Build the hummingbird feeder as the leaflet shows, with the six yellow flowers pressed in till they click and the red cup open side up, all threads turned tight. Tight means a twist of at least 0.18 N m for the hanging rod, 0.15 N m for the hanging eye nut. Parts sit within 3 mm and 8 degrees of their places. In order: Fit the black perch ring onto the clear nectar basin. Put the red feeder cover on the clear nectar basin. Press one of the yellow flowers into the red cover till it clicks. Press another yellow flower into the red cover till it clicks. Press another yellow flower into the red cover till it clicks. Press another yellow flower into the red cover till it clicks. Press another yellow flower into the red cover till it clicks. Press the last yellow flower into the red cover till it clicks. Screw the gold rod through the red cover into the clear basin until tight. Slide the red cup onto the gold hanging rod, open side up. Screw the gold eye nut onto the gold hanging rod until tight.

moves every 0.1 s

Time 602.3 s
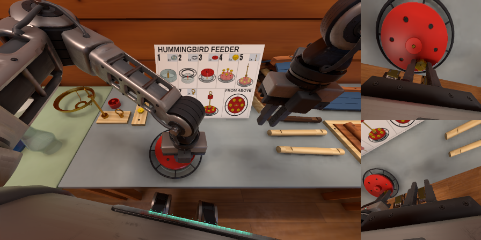C552 R556561300500600499598500483019e617503261 L502595288500600500600500502027e441516318 E510552

hold
hold
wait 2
L500490500
L499479501500499499500
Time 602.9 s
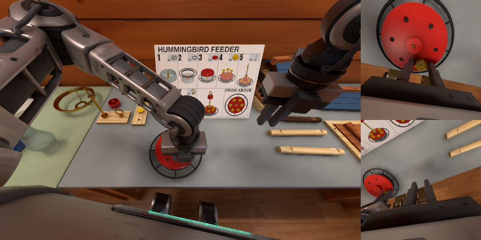C552 R556561300500600499598500483019e617503261 L502594288500600500600500502039e440515318 E510552

L494473507500498499500
L488473515500497500504
L479483526500494500500e465489492
L471496536500491500500e458495489
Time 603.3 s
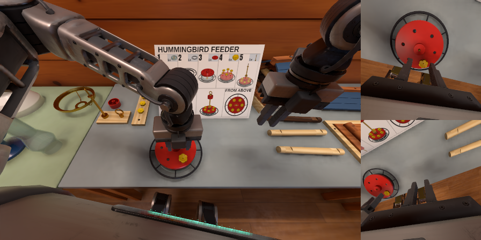C552 R556561300500600499598500483019e617503261 L496583294500600500600500507043e430509316 E510552

L467503541500490500500e457501487
L467503541500490501500e460506487
L467503541500490501500e466507487
L467503541500490500500e470506486
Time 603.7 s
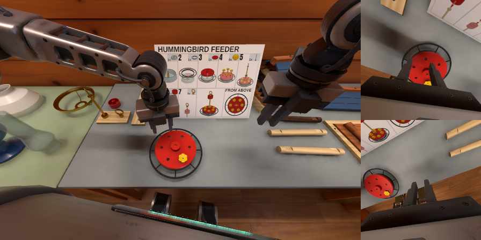C552 R556561300500600499598500483019e617503261 L482584312500600500598500522043e413511310 E510552

L466503541500490500500e474505486
L467503541500490500500e477505487
L467502541500490500500e484505490
L467503540500490501500e488503492
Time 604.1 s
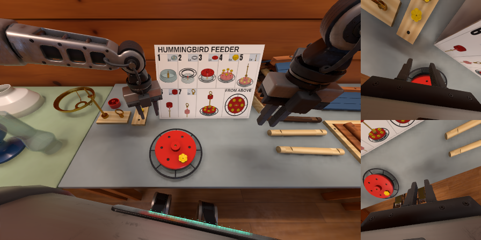C552 R556561300500600499598500483019e617503261 L468586330501600499593500536043e403513304 E510552

L467503540501491501500
L468504540501491500500
L473513534501492500500
L479522526500494500500
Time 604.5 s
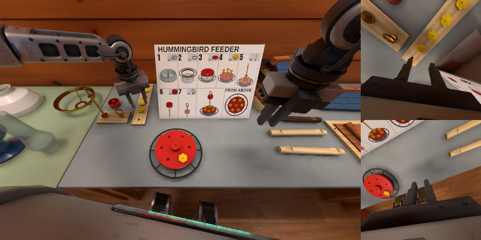C552 R556561300500600499598500483019e617503261 L456587344501600500588500547043e400516303 E510552

L489525514500497501500
L497521505
L500512500
L500504500
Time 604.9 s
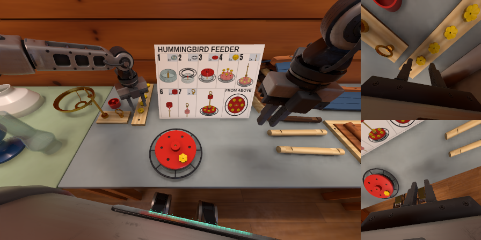C552 R556561300500600499598500483019e617503261 L452597350500600499586500551043e401519304 E510552

hold
hold
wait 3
L501506500500499500500
L501513500
